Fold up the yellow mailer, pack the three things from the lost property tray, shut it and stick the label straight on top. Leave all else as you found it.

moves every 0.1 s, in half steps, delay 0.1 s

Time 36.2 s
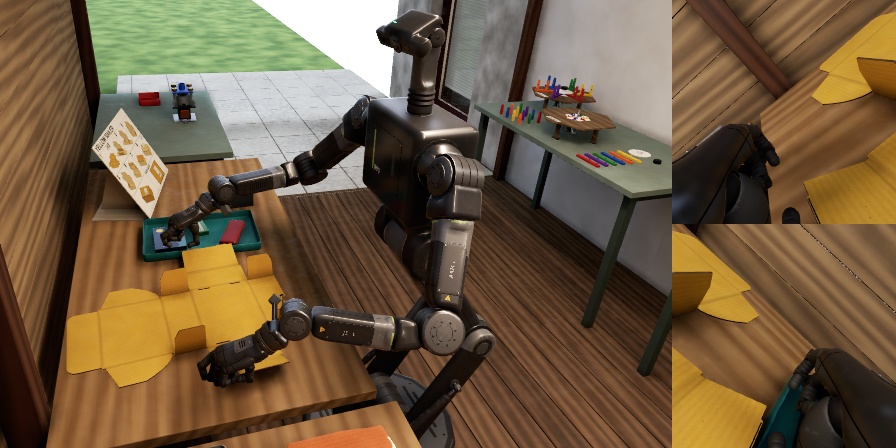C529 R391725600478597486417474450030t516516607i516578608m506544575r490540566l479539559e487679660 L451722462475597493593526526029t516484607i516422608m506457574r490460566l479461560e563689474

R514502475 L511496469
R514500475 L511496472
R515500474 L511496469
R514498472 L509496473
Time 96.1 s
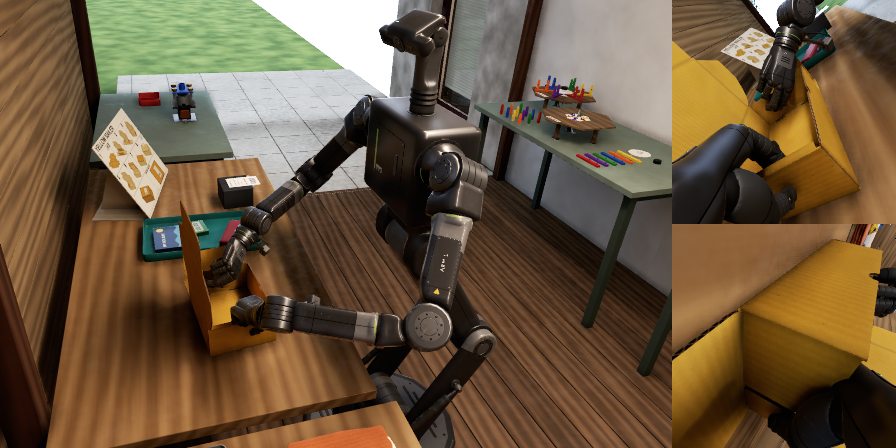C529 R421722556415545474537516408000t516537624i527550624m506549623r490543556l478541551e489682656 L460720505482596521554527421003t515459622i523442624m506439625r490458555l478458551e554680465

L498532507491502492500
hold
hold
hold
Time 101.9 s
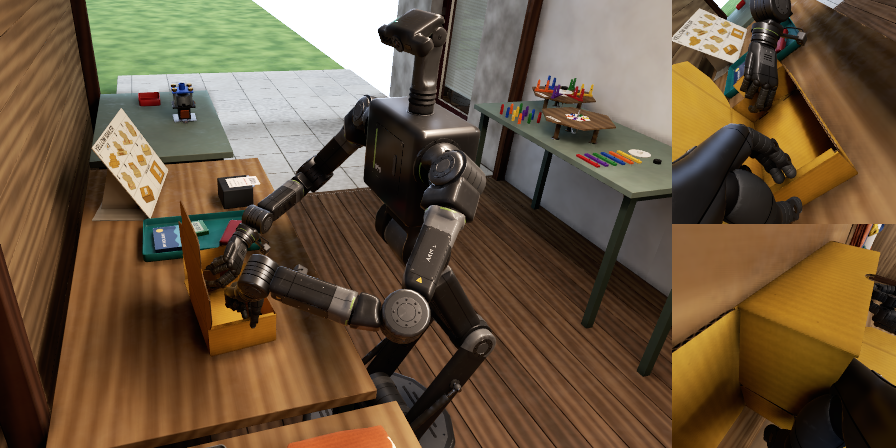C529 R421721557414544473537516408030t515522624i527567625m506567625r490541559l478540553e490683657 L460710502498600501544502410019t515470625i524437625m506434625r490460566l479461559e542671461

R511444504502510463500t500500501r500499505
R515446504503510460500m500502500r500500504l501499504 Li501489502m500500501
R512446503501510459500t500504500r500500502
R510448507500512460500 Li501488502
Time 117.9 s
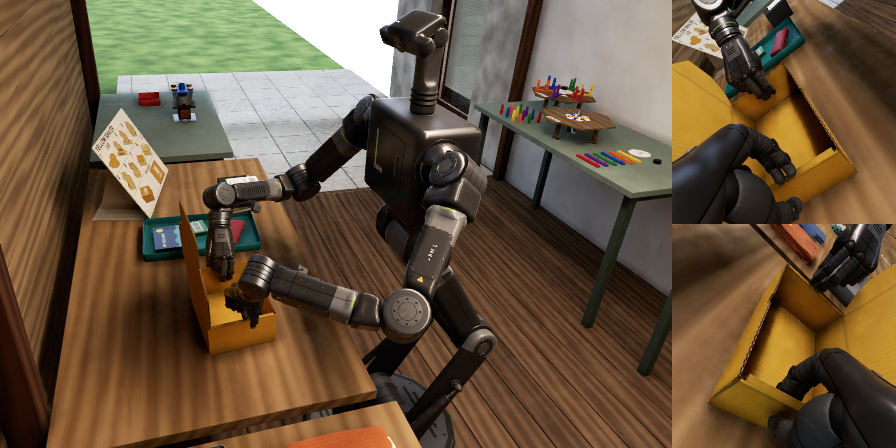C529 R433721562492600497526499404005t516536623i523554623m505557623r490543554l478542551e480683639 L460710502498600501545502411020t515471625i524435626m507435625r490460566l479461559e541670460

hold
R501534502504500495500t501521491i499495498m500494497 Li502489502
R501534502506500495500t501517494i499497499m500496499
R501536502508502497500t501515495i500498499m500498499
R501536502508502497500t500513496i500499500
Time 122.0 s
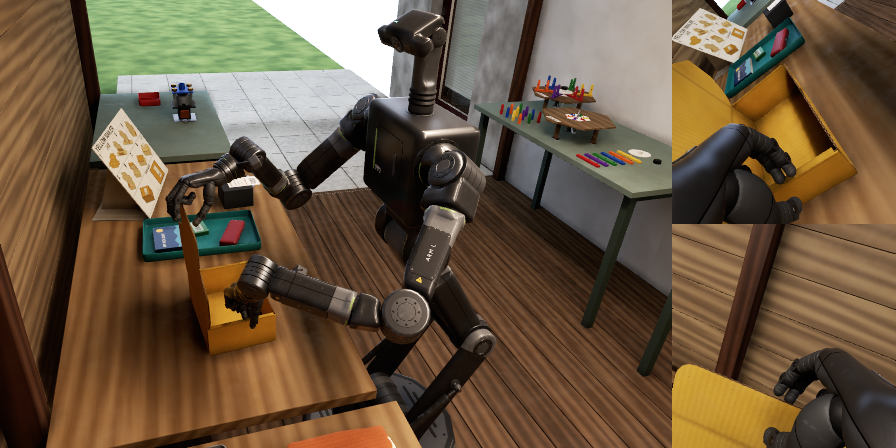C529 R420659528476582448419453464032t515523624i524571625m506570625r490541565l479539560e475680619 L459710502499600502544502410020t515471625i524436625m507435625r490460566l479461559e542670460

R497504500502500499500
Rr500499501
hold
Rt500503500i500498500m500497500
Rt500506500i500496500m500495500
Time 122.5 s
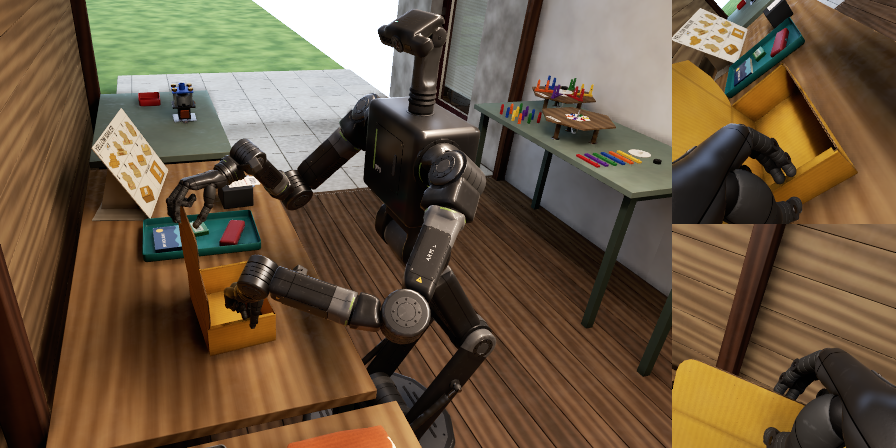C529 R420659528475582448419453464032t515523624i524571625m506570625r490540566l479539560e475680619 L460710502499600502544502410020t515471625i524436625m507435625r490460566l479461559e542670460

hold
Rt500505500i500496500m500495500
Rt500505500i500496500m500495500 Li500489503
Ri500496500m500495500
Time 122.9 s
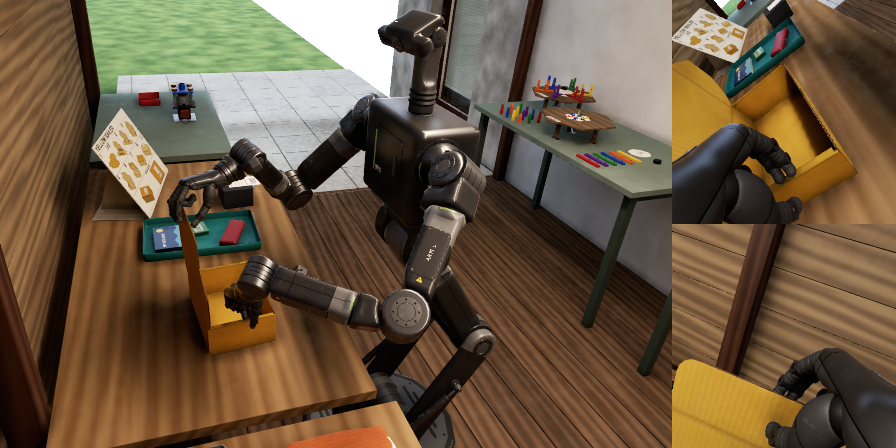C529 R420659528475582448419453464021t515529624i524566625m506564625r490540566l479539560e475680619 L460710502499600502544502410020t515471625i524436625m507435625r490460566l479461559e542670460

Rt500505500i500496500m500495500 Li500489502
Rt500505500i500496500m500495500
Rt500505500i500496500m500495500
Rt500505500i500496500m500495500 Li501489502
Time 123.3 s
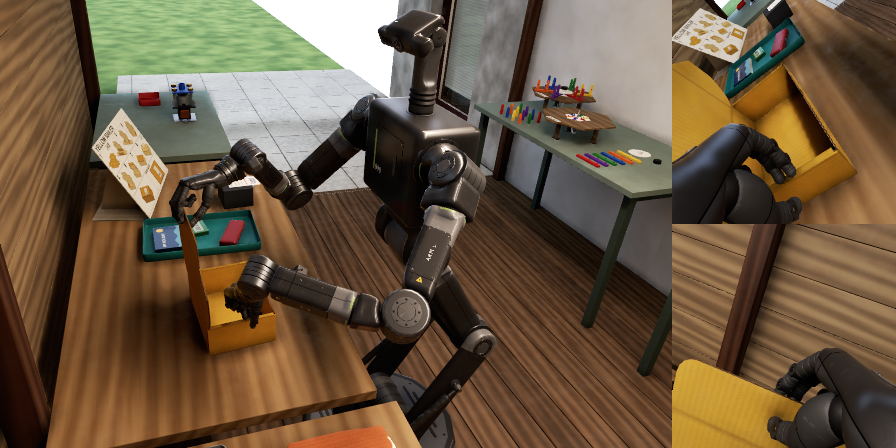C529 R420659528475582448419453464010t515535625i524561625m506558625r490540566l479539560e475680619 L460710502499600502544502410020t515471625i523436625m507435625r490460566l479461559e542670460

Rt500505500i500495500m500495500
Rt500505500i500495500m500495500
Rt500500499i500495500
Rt501508497i499497499m500497498r500500499l500500499
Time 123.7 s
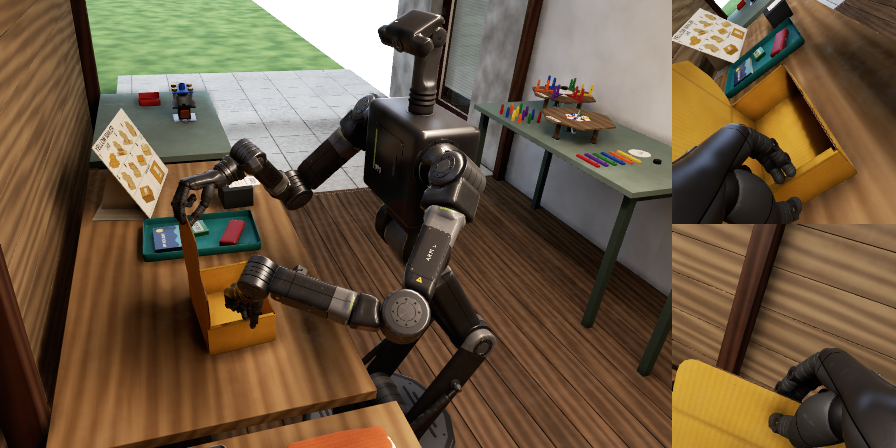C529 R420659528475582448419453464002t515538625i524558626m506553626r490540566l479539560e475680619 L460710502499600502544502410020t515471625i524435625m507435625r490460566l479461559e542670460

Rt501515494i498494497m500494496r500500497l501500497
Rt502522492i497491496m500492495
R500504503500500500500r500500497
R510506510498500507500m499492495r500500497l501501497 Li501489502
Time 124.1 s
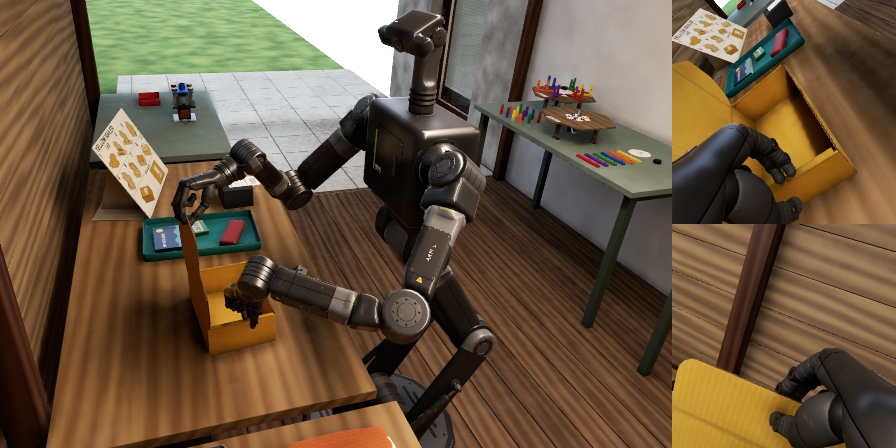C529 R420659528476582448419453464000t515540624i523556625m507553625r490540564l479539557e475680619 L460710502499600502544502410020t515471625i524435625m507435625r490460566l479461559e542670460

R522508516492500513500t502519492m498491495
R530512520490500517500t501518493r500500497
R532516523490500520500r500500497l500500498
R534530525481500537500 Li501490502
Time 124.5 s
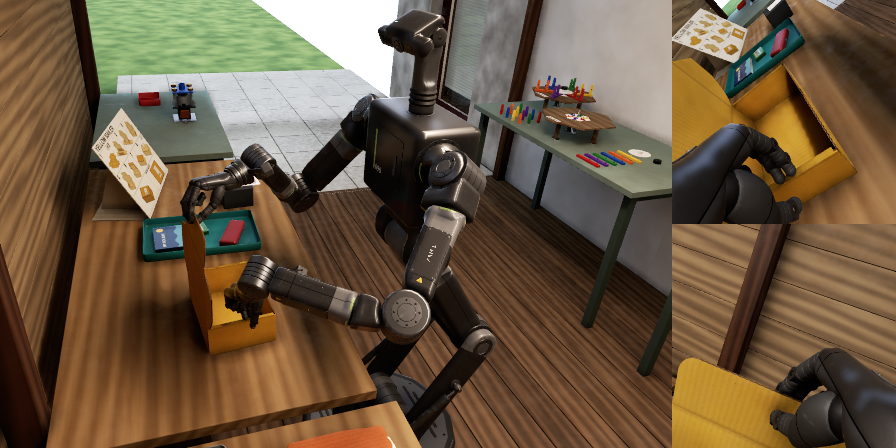C529 R425660530468577445424444466000t515541624i523557625m505553625r490540561l479540555e479684623 L460710502498600502544502410020t515471625i524435625m507435625r490460566l479461559e542670460

R536544528472502556500
R534558525470502563500t502518492r500501497l500501498e650570549
R523566520471502557500 Li501491502
R510574513474500552500 Li501492502
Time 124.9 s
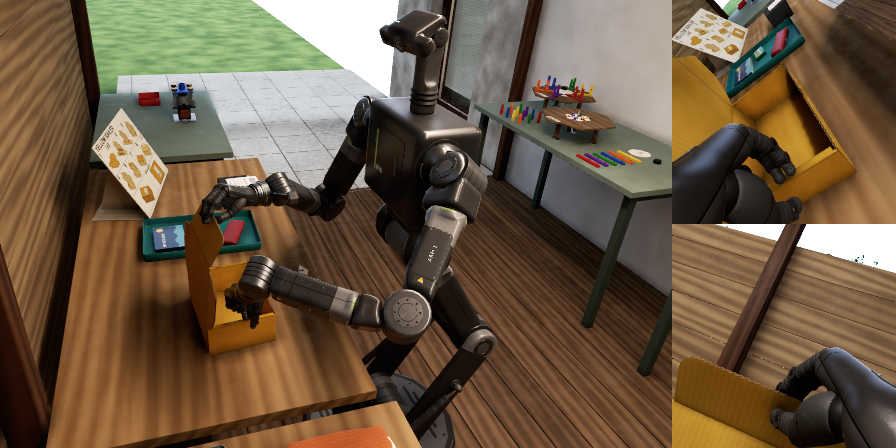C529 R433663534443550434452415478000t516543623i523557625m505554626r490541558l479540553e500696632 L460710502498600502545502411021t515471625i523434626m507435625r490460566l479461559e542670460

R502580509476498548500r500501499l500501499
R496578505480498543500e621512398
R491570502482500536500e561498419
R486558501486502525500e515496451
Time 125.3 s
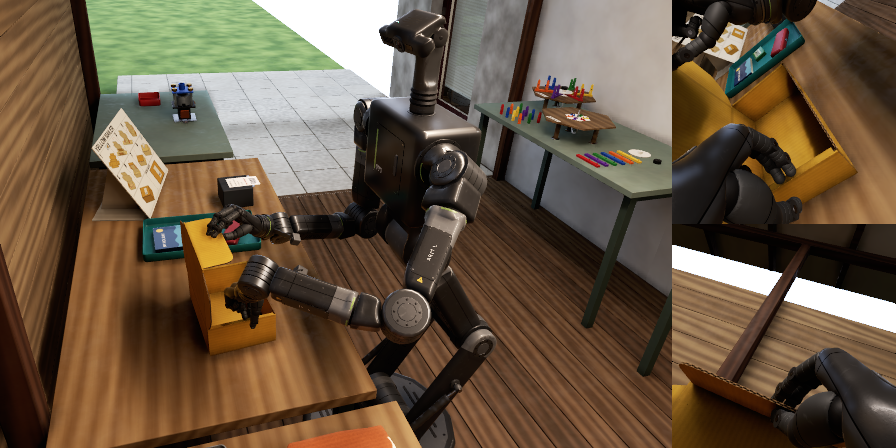C529 R434675535433518428483402491000t516543623i523556625m505557626r490542556l478541551e529702618 L460710502498600502544502410020t515471625i524435625m507435625r490460566l479461559e541670461

R486538501492502513500i499494498r499501499e498498477
R487524502 Li501492502
hold
hold
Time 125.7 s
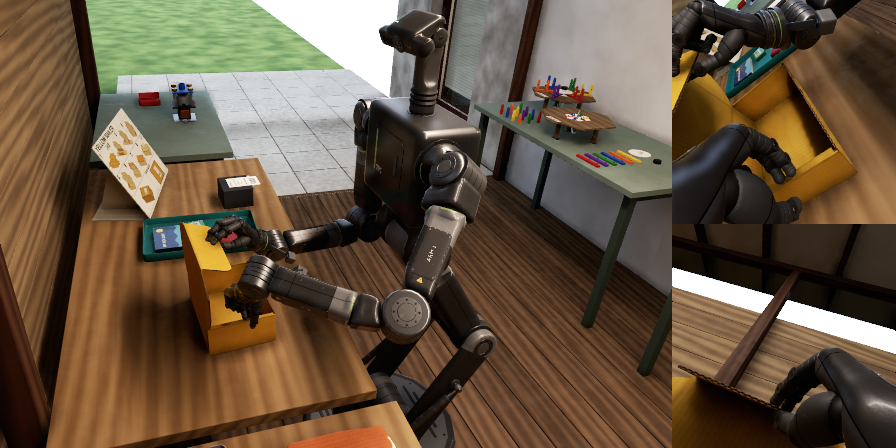C529 R433679534431506428494400497000t515542623i523556625m505559627r490543556l478542551e530702612 L460710502498600502544502410020t515471625i524435625m507435625r490460566l479461559e541670461

hold
R495488506507500482500t501509497i500496499m500492497 Lt500501500i502490502
R499464508514500469500t500499500i500499500m500499500e487504562
R496444505520500457500i500501500m500501500
R492436503523500450500t500498500i499502500m500503500 L503520500t500501500i501490502
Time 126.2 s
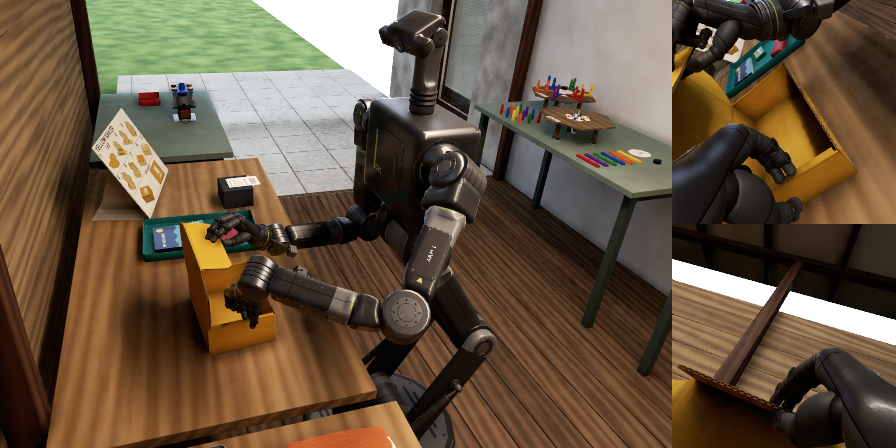C529 R434676534432515428485401493001t515542624i523557626m506558627r490543556l478542551e530702616 L460710502498600502545502410021t515471625i524435625m507435625r490460566l479461559e541670460

R502440516517502460500t500498500i499502500m500504500 L503502500
R523452533510500477500t500497500i500503500m500504500 L503480500
R535458543506500488500t500490500i500508499m500507499r500498504l500500502 L501458502i501491501
R537458545504500492500t500487501i501510500m500507499r500499503l500499503 L501440502i499503499
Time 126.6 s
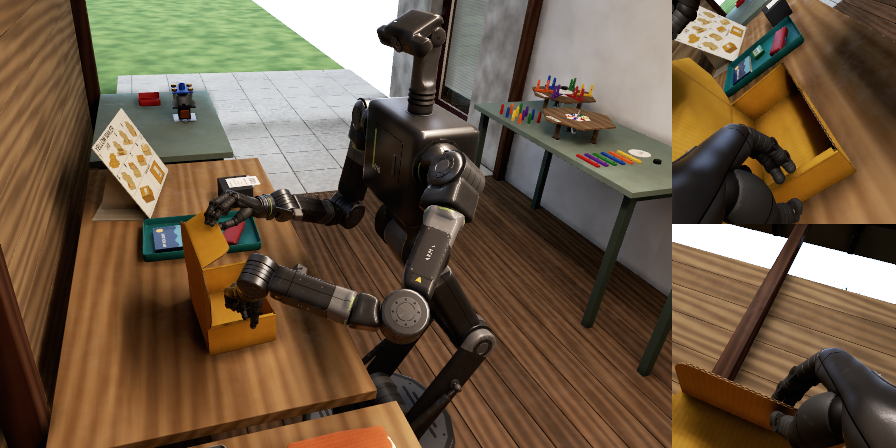C529 R435666537439540432461410482006t515539624i523560626m506562627r490543556l478542551e516700632 L460709502500600501544501410025t515472625i525428627m507435625r490460566l479461559e542670460

R527470532504500495500t500488501i501508500r500498507l501497504 L501438502i499508498
Ri501503500l501498505 L501440502
Rm501500500r500500504l500500503 L500460500i500505499
Rt500498500r500500502l500500503 L500482500
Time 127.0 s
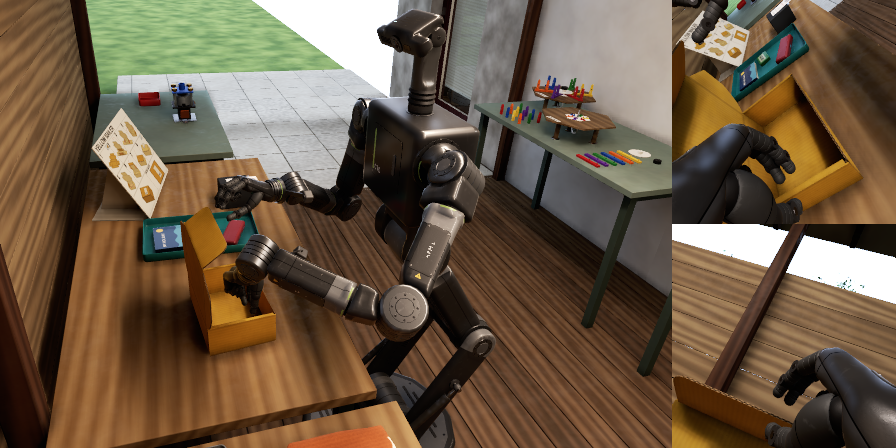C529 R440660544441544433457412480027t515527625i524569626m506569626r490541562l479539555e514699640 L460697502499600500545500411023t515472625i524432626m507435625r490460566l479461559e539666458

Rr500500502
Rl501499502
Rr500500502
hold
R501498502r500499501
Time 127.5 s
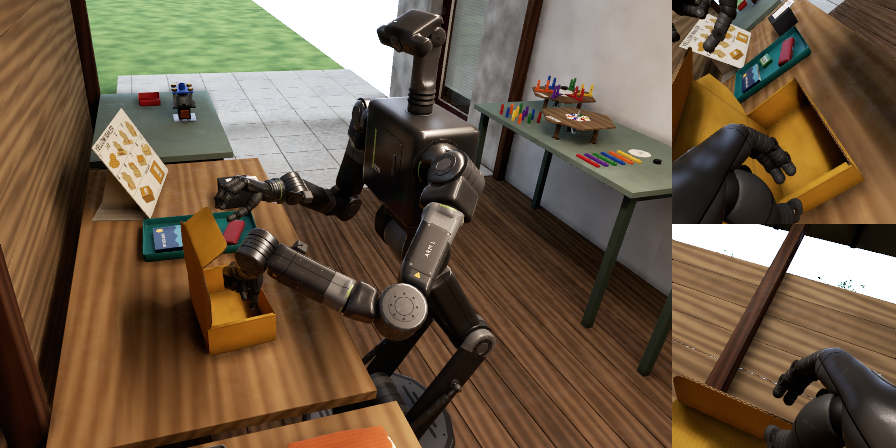C529 R440660543441544433457412480028t515525624i524568625m507569626r490541566l479539559e514699640 L460695501500600500545500410022t515472625i524435625m507435625r490460566l479461559e539665458

R502496503 L502498503
R504496505
hold
hold
hold
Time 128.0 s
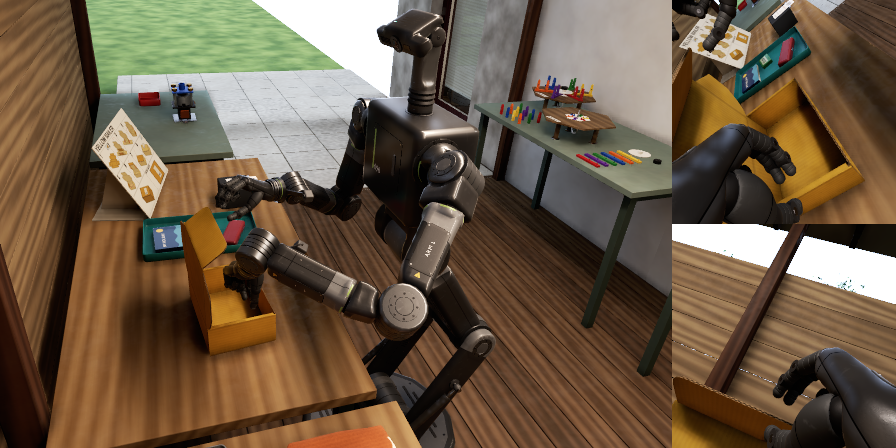C529 R440660544441544433457412480028t515525624i524568625m507569626r490540566l479539559e514699640 L460695502500600500545500411022t515472625i524435625m507435625r490460566l479461559e539665458

Ri500502500
Rt500490501i500514500m500506500r500500502l500500501
Rt497469500i500533497m500520500r499502517l500499510
Rt500450490i498550488m499545492r497532545l498511534
Rt499451483i497545484m498551485r496573543l494549544
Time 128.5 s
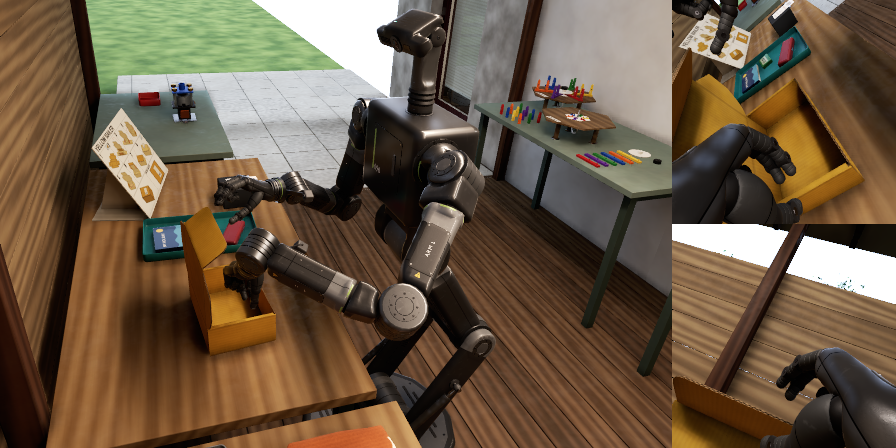C529 R440660544441544433457412480063t514507626i524590625m507580626r489540576l479537565e514699640 L460695502500600500545500411022t515472625i524435625m507435625r490460566l479461559e539665458

Rt499467483r499583522l488582519
Rt501484489i499514490m498518491l492576492
Rm499509494l496540481
Rt502497496r500512494l502511489
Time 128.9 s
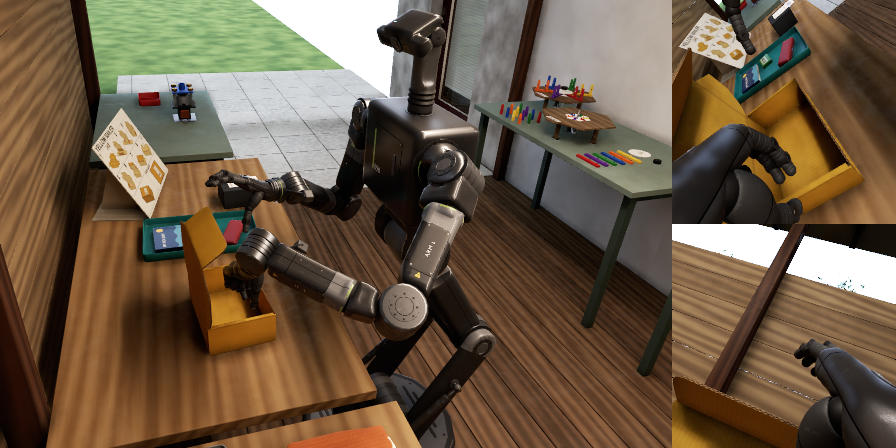C529 R440660544441544433457412480096t514465609i521628608m504626612r488622609l468618592e514699640 L460695502500600500545500411022t515472625i524435625m507435625r490460566l479461559e539665458

R493498510502502496500t501504504i500497504m500496504r500500502l503493507 L506498498500494500500
R466498541509504488500t500512509i500490509m500489510r500492507l503488510 L517498490501476502500
R440500573516506481500i500489510m500488510r500488509l501488510 L529500478502458503500
R426504591520508477500t500511507i500486510m500487509r500488509l500489508 L535502473502450503500
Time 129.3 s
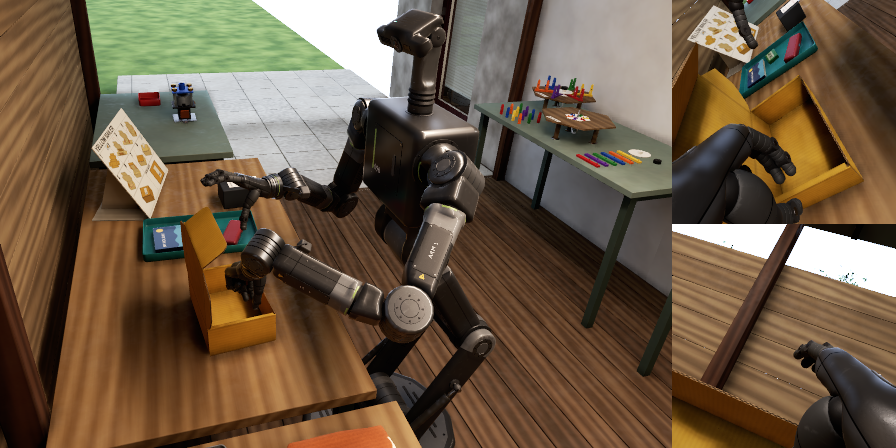C529 R436660549442549435452415478096t515471613i521624613m504622616r488622612l472612597e511697643 L462695500499600500553501415022t515472625i524435625m507435625r490460566l479461559e542665457

R426514591522508476500i500486509m500486508r500489507l500495503 L535500473502448503500
R428526587522508476500t500504502i500486507m500488505r500489506l500496502 L535500473502448503500
R432540582521508474500t500503502i500492504m500494503r500495503l500499501 L535500473502448503500
R432550579521508474500t500505503i500495502m500497501r500496502 L537500472502446503500
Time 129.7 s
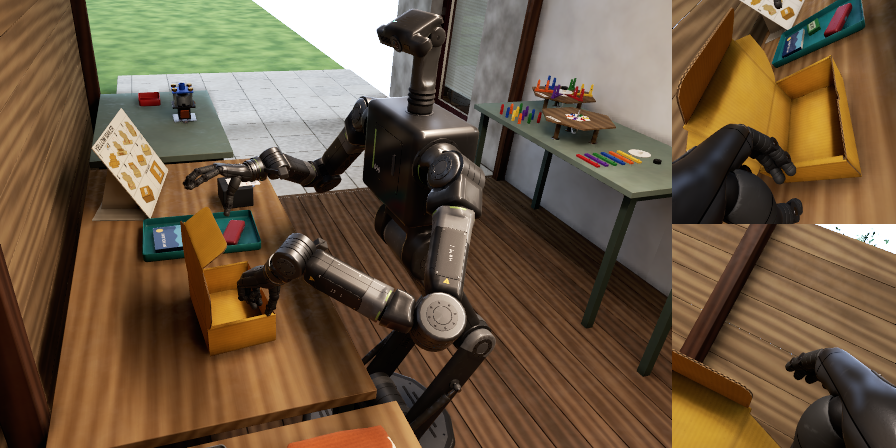C529 R422665567449567446438428469096t515480619i521607623m504607625r488608620l472604602e498685661 L468695495497600501579503439022t515472625i524435625m507435625r490460566l479461559e556666452

R432556576522508476500t500508505 L537500472502446503500
R437560573522508476500t500504502i500497501m500498500 L535500473501448502500
R437564573522510476500t500499499i500501500m499500500 L535502473501448502500
R436564571522510476500t500504502i499500500 L535502473502448503500
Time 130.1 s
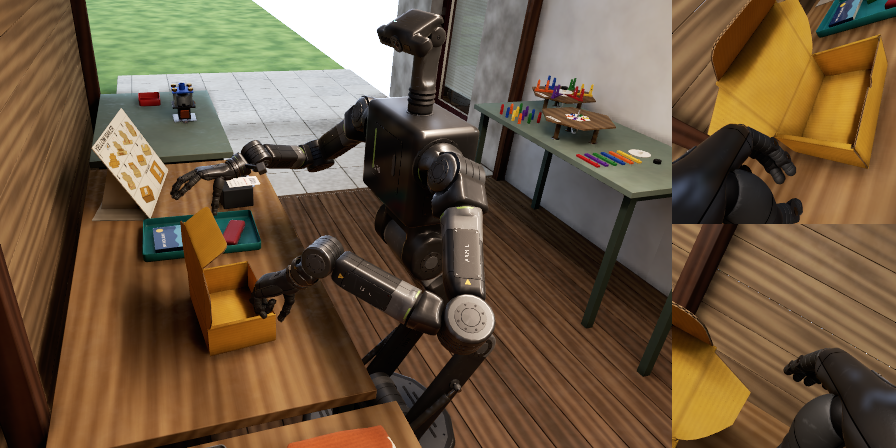C529 R410677583459582460425445464096t515485622i521604625m504605625r488606622l472604603e492673673 L475696489494600500596506472022t515472625i524435625m507435625r490460566l479461559e569665450

R436564571522508476500t500504502 L535502473502448503500
R434562572522508476500i500499500 L534500472502448503500
R435564574522508476500m501500500 L531500474501452502500
R434564572522508476500 L518500484501470502500
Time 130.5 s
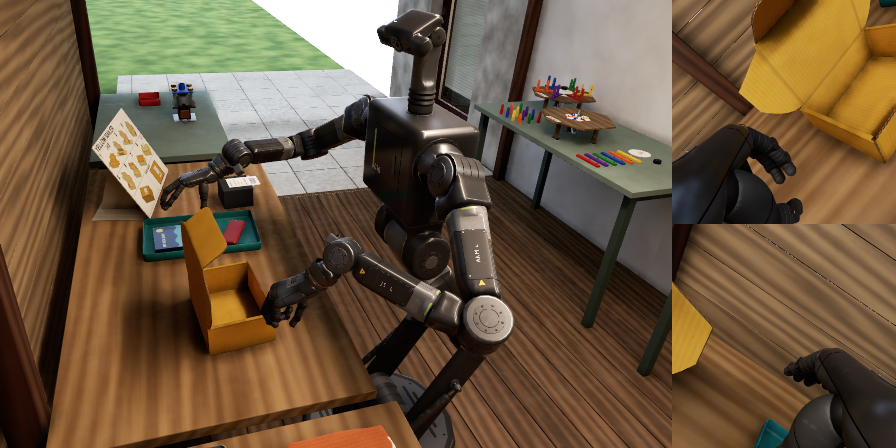C529 R398690598473593474415464462096t515489623i521603625m503605625r488606622l472604603e486664676 L482696483492600499599508507022t515472625i524435625m507435625r490460566l479461559e578665451

R436564571522508476500 L506500495
R435564569522508476500
R433564571522508476500
R433564571522508476500
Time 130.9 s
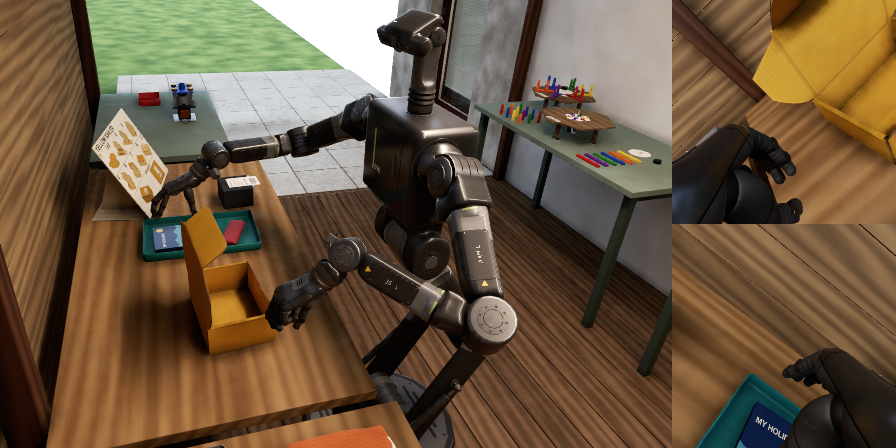C529 R386704613488599489408485463096t515489623i521600626m504605625r488606622l472604603e479661672 L483696482491600499598509516022t515472625i524435625m507435625r490460566l479461559e581666451

R441558565520508480500
R467536540513506488500
R489512516
hold
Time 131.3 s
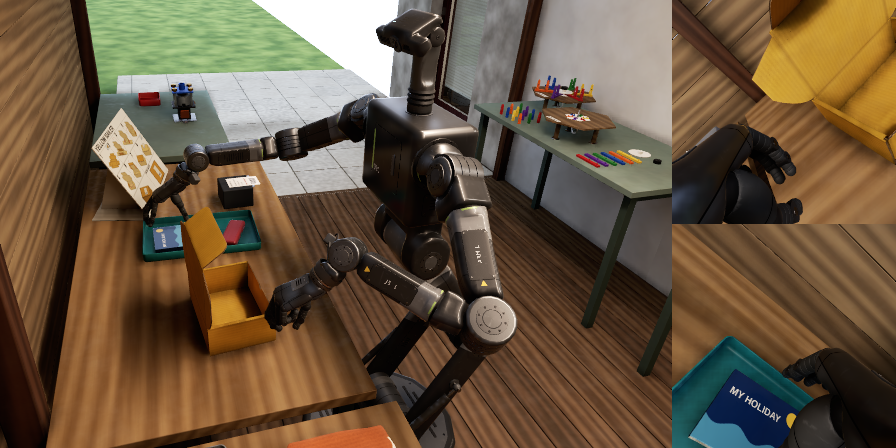C529 R377714624501600500406501466096t515489623i521600626m504605625r488606622l472604603e471660662 L483696482491600499598509516022t515472625i524435625m507435625r490460566l479461559e581666451

hold
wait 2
R502498499
L502500499
R502496499
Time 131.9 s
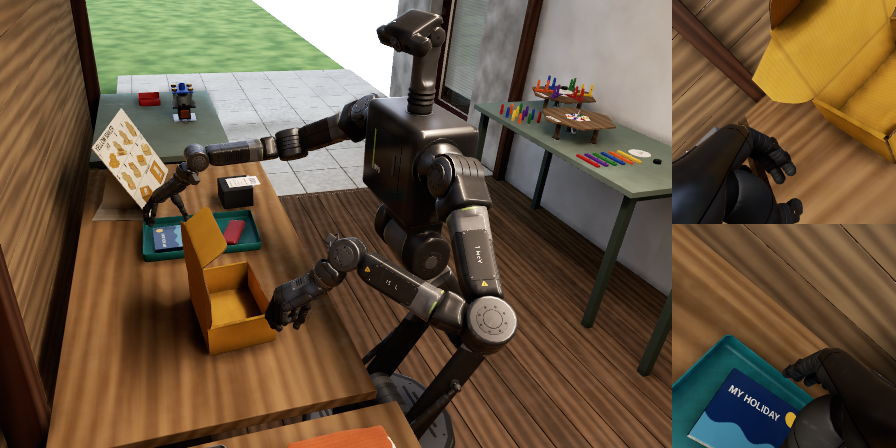C529 R377714624500600500406500467096t515489623i521600626m504605625r488606622l472604603e471660662 L483696482491600499598509516022t515472625i524435625m507435625r490460566l479461559e581666451

R502496499
L502498499
hold
R502500499t500499500i500505499m500501500
R500526500
R499562498
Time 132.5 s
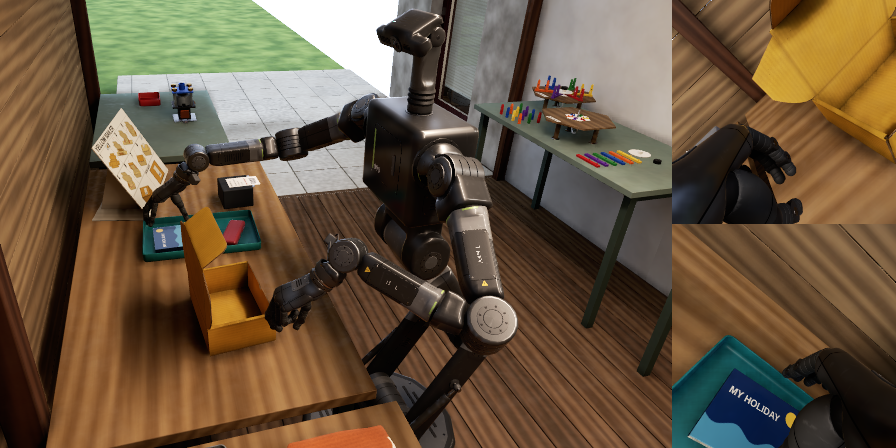C529 R377713624500600500406500467096t515489623i521601626m504605625r488606622l472604603e471660662 L483696482491600499598509516022t515472625i524435625m507435625r490460566l479461559e581666451

R499574498i500502499
R500556497
R503536500
R506530501
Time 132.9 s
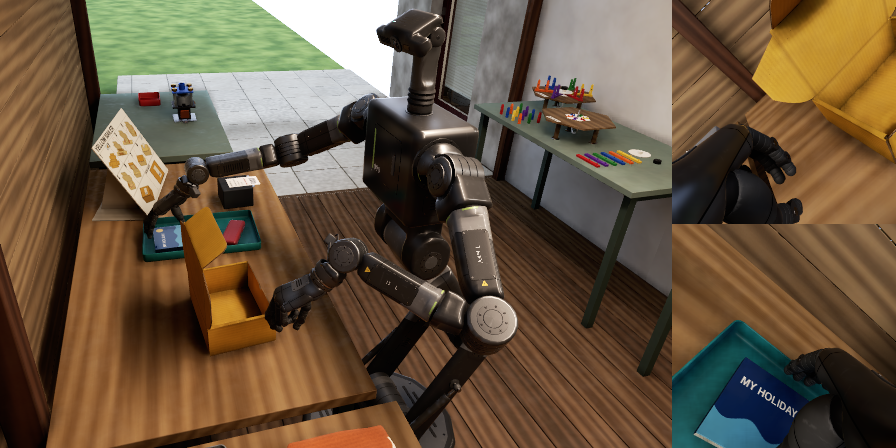C529 R376725623500600500406500467096t515488623i521605624m504606626r488606622l472604603e471664658 L483696482491600499598509516022t515472625i524435625m507435625r490460566l479461559e581666451

R506522501
hold
hold
hold
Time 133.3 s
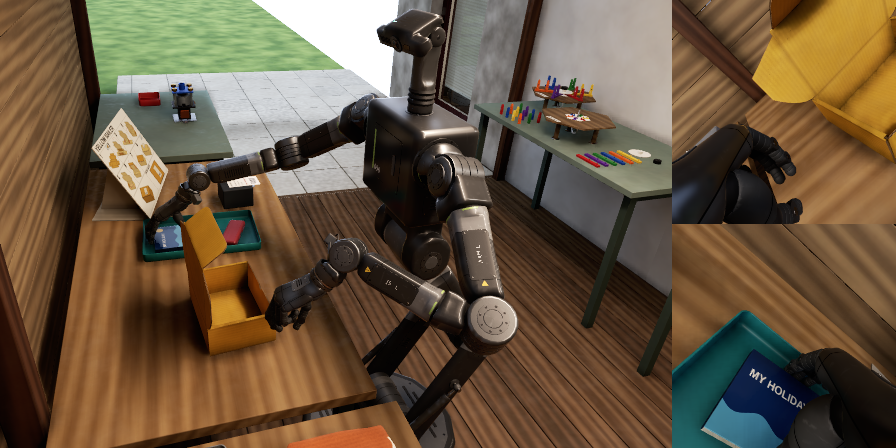C529 R377730623500600500406500467096t515488623i521605624m504606625r488606622l472604603e472666657 L483696482491600499598509516022t515472625i524435625m507435625r490460566l479461559e581666451

Rt500502501i500502500m500499500r500499500l500499500
Rt500508501i500496501m500493500r500493500l501495503
Rt500513501i500490501m500488500r500488500l501493504
Rt500506500m500487500r500488500l500495503
Rt499503501i500498501m500500501r500499500
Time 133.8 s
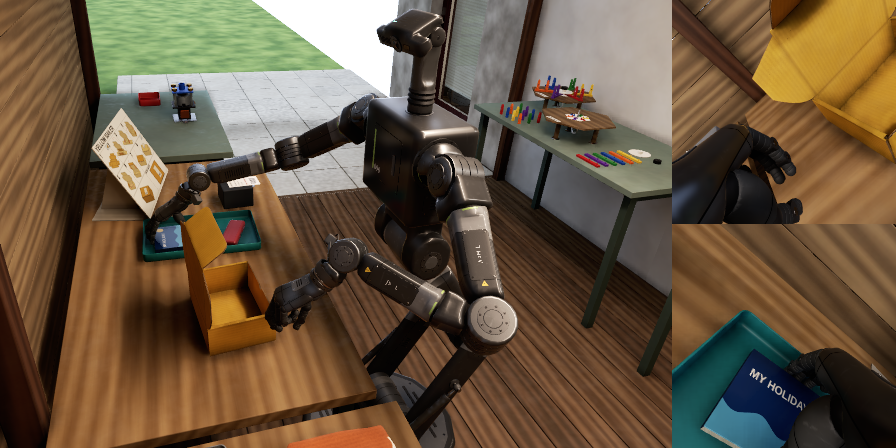C529 R377730623500600500406500467092t516494624i521601625m504601625r488600621l472599605e472666657 L483696482491600499598509516022t515472625i524435625m507435625r490460566l479461559e581666451

Rt499512503i500496502m500501501r500498500
Rt498522503i500493502m500500501
Rt500526502i500489502m500497500r500497501
Rt500523502r500495501
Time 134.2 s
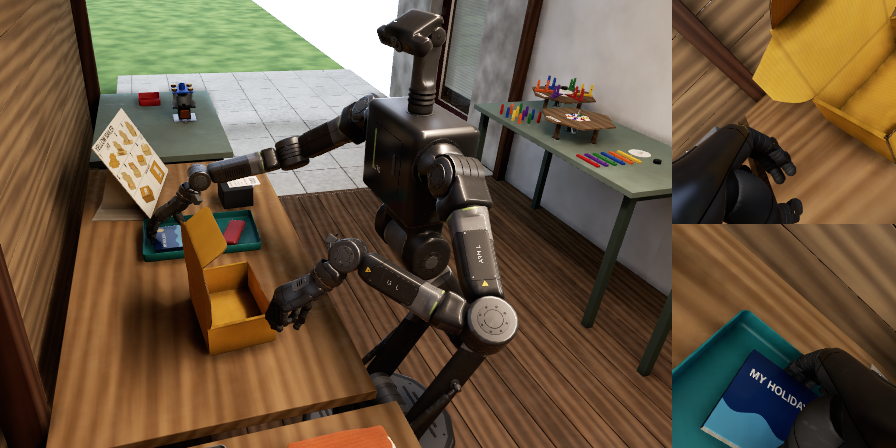C529 R377730624500600500406500467091t515495625i521601625m504601625r488601621l472597606e472666657 L483696482491600499598509516022t515472625i524435625m507435625r490460566l479461559e581666451

Ri500488503m500495501
Rr500495501
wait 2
R503454498
R510410490
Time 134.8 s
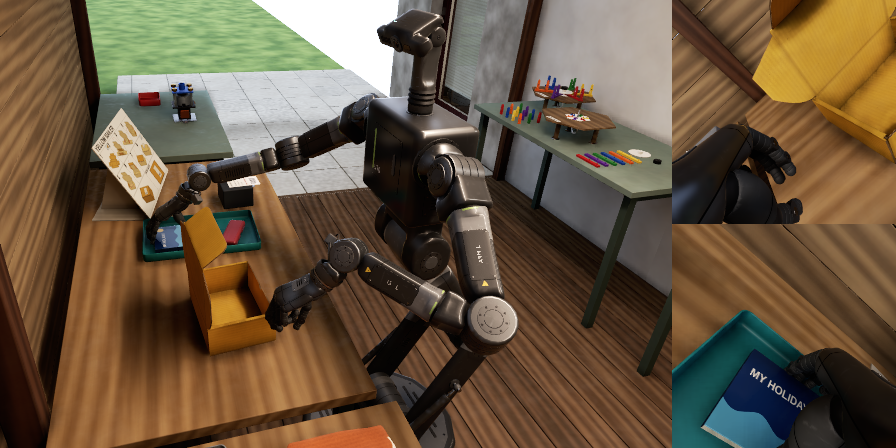C529 R377729624500600500406500467091t516496625i521602625m504601625r487601621l472597606e472666657 L483696482491600499598509516022t515472625i524435625m507435625r490460566l479461559e581666451

R533392467
R562416443500498500500
R583440427e519492536
R590452420500498500500e516498525
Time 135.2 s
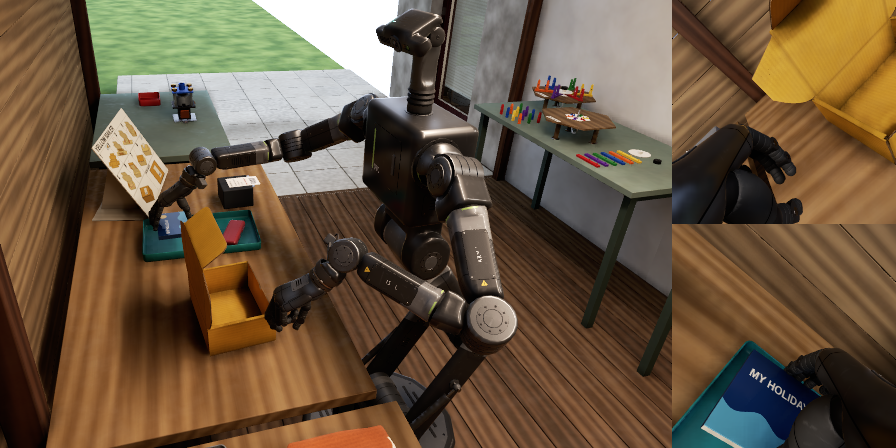C529 R385712616500600500406500466091t516496625i521602625m504601626r487601621l472597606e474662664 L483696482491600499598509516022t515472625i524435625m507435625r490460566l479461559e581666451

R592462416e512504513
R590462414499496498500t499521501i500487502r501495501
R590462417
R592462416
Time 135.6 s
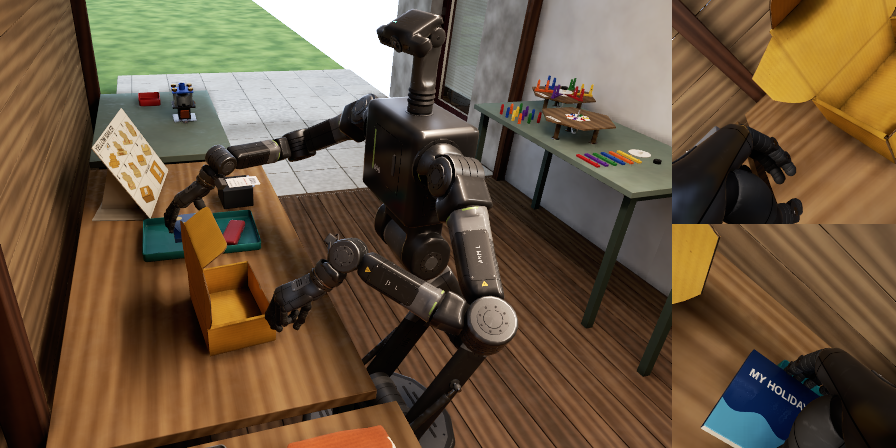C529 R402704600500600500406500465091t515496625i521601625m504601626r488601621l472597606e477662668 L483696482491600499598509516022t515472625i524435625m507435625r490460566l479461559e581666451

R589464415500498500500
R586468412
R576480405500496500500
R566494395
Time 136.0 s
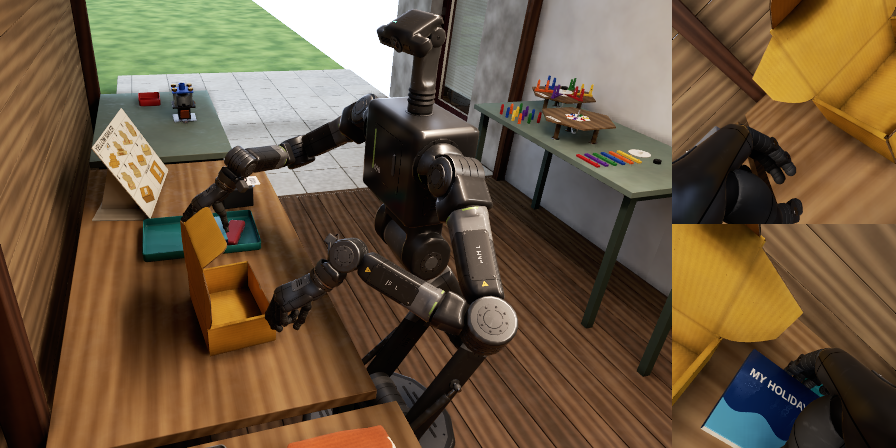C529 R419698582499600500407499464090t515495624i521601625m504601626r488601622l472597606e476666662 L483696482491600499598509516022t515472625i524435625m507435625r490460566l479461559e581666451

R557504389
R553510387499498498500e485530404
R550514387499496498500e488524401
R549514385e494522396
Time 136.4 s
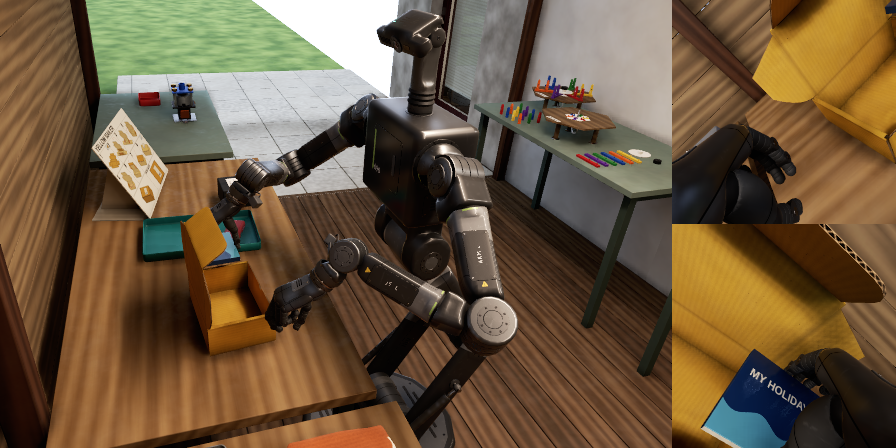C529 R430700560500600500407500462090t515495624i521601625m504601626r488601622l472597606e473673645 L483696482491600499598509516022t515472625i524435625m507435625r490460566l479461559e581666451

R550514387500498500500e500520394
R550518390500498500500e507516397
R543544407e518518418
R531572431e526524445
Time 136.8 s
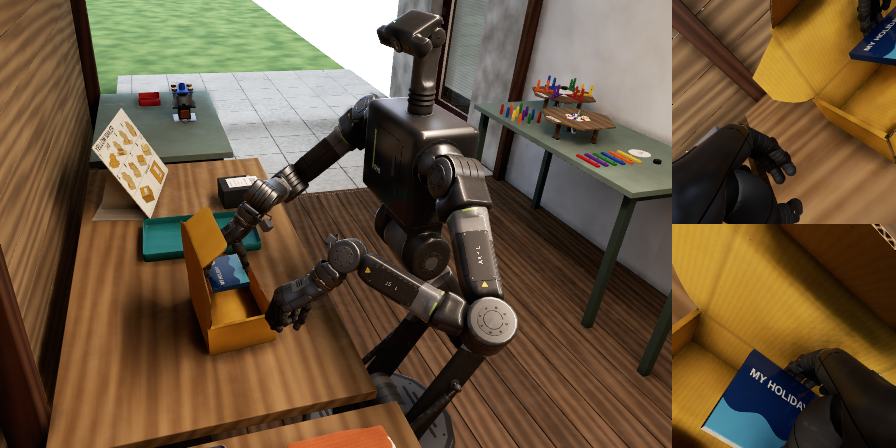C529 R439704537500600500408501460090t515495624i521601625m504601626r488601622l472597606e472677625 L483696482491600499598509516022t515472625i524435625m507435625r490460566l479461559e581666451

R518602464e533530477
R506610488e532530499
R501584504
R501550504
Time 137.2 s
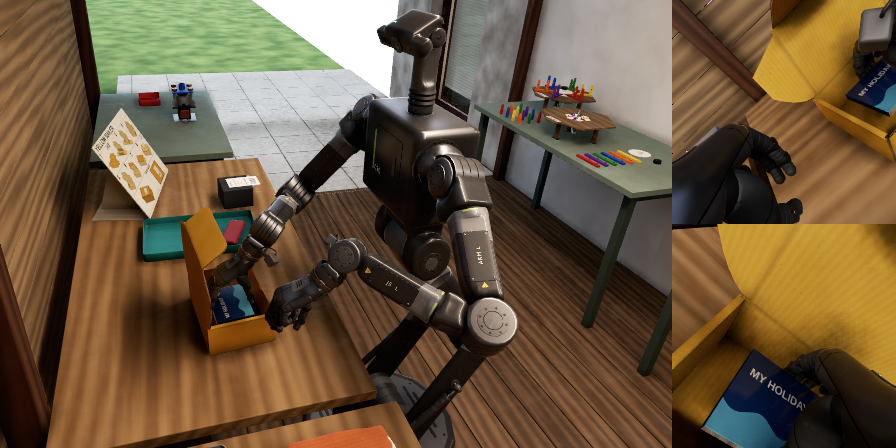C529 R442723530501600500408501460090t515495624i521601625m504601626r488601622l472597606e477682617 L483696482491600499598509516022t515472625i524435625m507435625r490460566l479461559e581666451

R500526503
R500522503
R500512503 L501498502
hold
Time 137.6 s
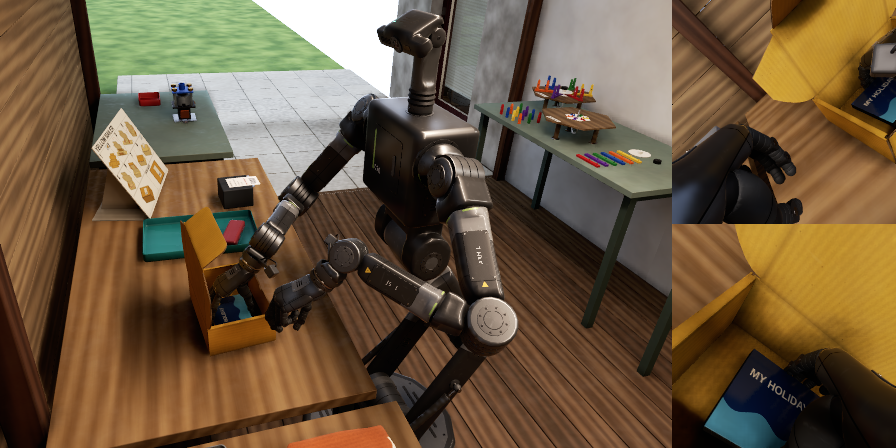C529 R442729530500600500408500460090t515495624i521601625m504601626r488601622l472597606e480684618 L483696482491600499598509516022t515472625i524435625m507435625r490460566l479461559e581666451

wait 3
R500498503
R501498504
hold
R500498503
Rt500522502i499489502m500496500
